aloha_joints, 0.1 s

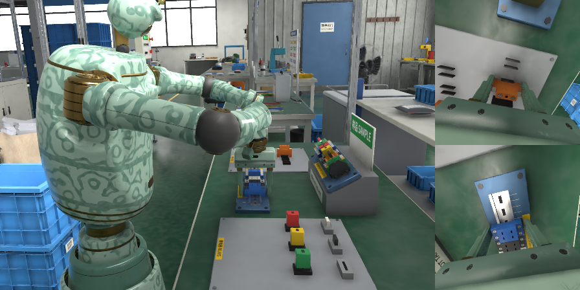R joints 91 22 -93 100 -133 103 138, 473 -54 23, 0 0 -100, -100 1 0, 68. L joints 87 54 -87 112 110 -103 0, 471 248 21, 0 1 -100, -100 1 0, 55. Torso joints 244. Base. Camera 445 -1066 427, -7 96 -26, 100 7 -3
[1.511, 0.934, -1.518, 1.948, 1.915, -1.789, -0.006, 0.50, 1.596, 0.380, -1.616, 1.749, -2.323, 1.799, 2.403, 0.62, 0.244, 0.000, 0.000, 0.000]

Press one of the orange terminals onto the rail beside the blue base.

[1.539, 0.938, -1.515, 1.958, 1.950, -1.813, 0.008, 0.41, 1.616, 0.382, -1.608, 1.757, -2.310, 1.816, 2.398, 0.62, 0.244, 0.000, 0.000, 0.000]
